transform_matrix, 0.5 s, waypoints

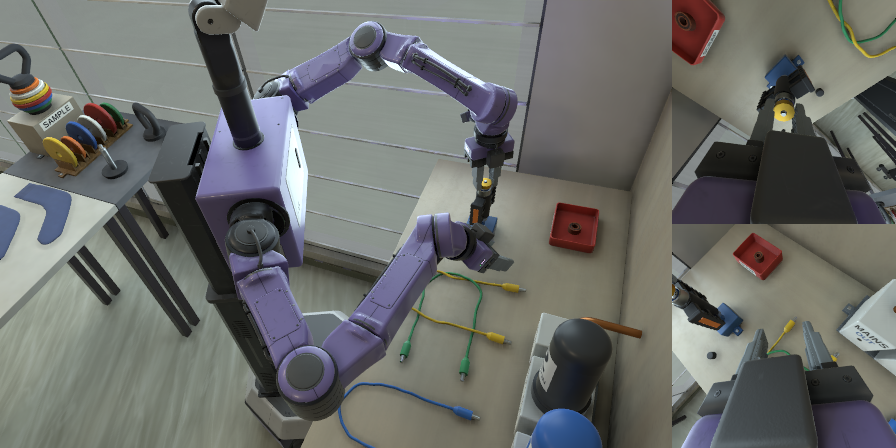R 543 -199 1026, 64 30 -71, 42 -91 0, 52. L 563 9 1040, 0 0 -100, -98 -19 0, 28. Base. Camera 325 -840 1838, -10 69 -72, 99 0 -14
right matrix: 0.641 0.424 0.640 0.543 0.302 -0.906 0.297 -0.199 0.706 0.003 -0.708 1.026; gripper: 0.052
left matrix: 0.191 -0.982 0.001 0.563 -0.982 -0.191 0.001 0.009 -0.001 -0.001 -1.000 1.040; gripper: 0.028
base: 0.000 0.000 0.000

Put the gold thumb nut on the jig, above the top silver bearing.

right matrix: 0.641 0.424 0.640 0.543 0.301 -0.906 0.298 -0.200 0.706 0.002 -0.708 1.025
left matrix: -0.859 -0.512 0.002 0.563 -0.512 0.859 0.001 0.008 -0.002 0.000 -1.000 1.039; gripper: 0.010
